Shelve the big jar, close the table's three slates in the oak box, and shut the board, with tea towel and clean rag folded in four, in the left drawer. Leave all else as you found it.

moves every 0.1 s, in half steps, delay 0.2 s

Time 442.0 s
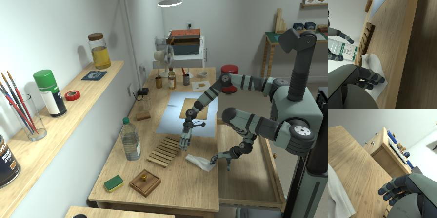C532 R511744527489596476461473412053t512506605i518572606m503572605r489572603e579664580 L556762503471594481582514444080t513510603i517419606m503410605r489410603e565667491

Li501500500
hold
Li501500500
Li501500500
hold
Li501500500
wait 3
Li501500500
R504500497500502500500t500501500r500499500
R504502497497504501500t501507500i500497500m500498500
R506506496496506503500t500503500m500497501r500497500
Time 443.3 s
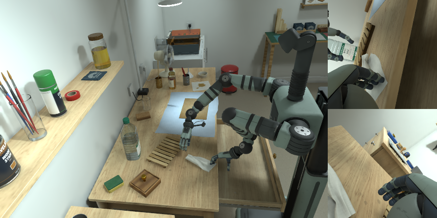C532 R511744527489596476461473412053t512506605i518572606m503572605r489572603e579664581 L556762503471594481582514444080t513510603i517418606m503410605r489410603e565667491

R509510495496506505500t500505500i500497500m500498500
R509512495494508504500t501515498i500491499m500494499r500496500 Li501501500
R509512495494510504500t500502500i500498500m500498500r500498500
R509512495494510504500t500502500i500496500m500495500r500495500
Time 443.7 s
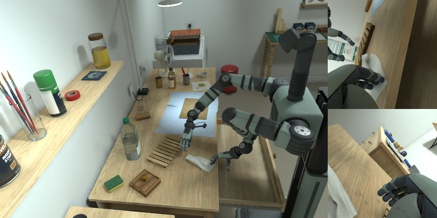C532 R512745526486595473457470415045t513511605i518569606m503569605r489570603e580666583 L556762503471594481582514444080t513510603i517418606m503410605r489410603e565667491

R512512494494510504500t500503500i500497500m500498501
R512512494494510504500t501514497i500491498m500496499r500494500 Li501502501
R509512495493508505500t500501500i500498500m500498500r500498500
R509512495493508505500t499500500i500497500m500496500r500496500 Li501504501
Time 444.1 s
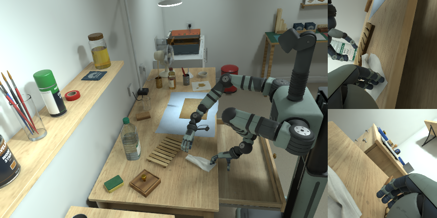C532 R513748525481594470452465420034t513518604i518563605m503565605r489565603e581668585 L556762503471594481582514444080t513510603i517418606m503410605r489410603e565667491

R510512494494510504500i500500501m500496500r500497500 Li501503501
R510512494494510504500t500501500i500496500m500496500r500494500
R510512494494510504500t500502500m500495500 Li501502500
R510510494494508504500t500503500i500496500r500496500
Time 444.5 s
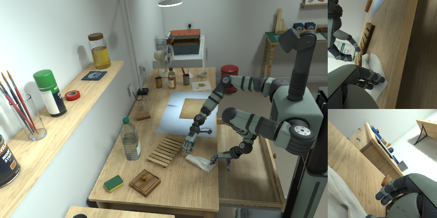C532 R515751524476591467447459425027t513520604i518559605m503561605r489561603e583672587 L556762503471594481582514444080t513510603i517419606m503410605r489410603e565667491

R507508495494506504500t500504500m500499500 Li501501500
R504506495t501515496i500492498m500497499 Li501502501
R502510496t500500501i500499500m500499500 Li501503501
R501514498t500504499i500497499m500498500 Li501502500
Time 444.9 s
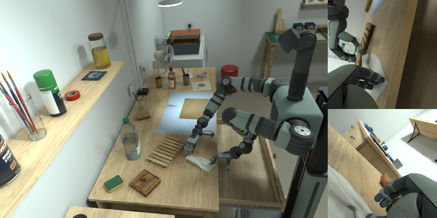C532 R516753524472589464444454431019t513524604i518555605m503557605r489556603e584675589 L556762503471594481582514444080t513510603i517419606m503410605r489410603e565667491

R499516497t499493502i500504501m500500501
R502512496 Li501501500
R502504496
Li501502501
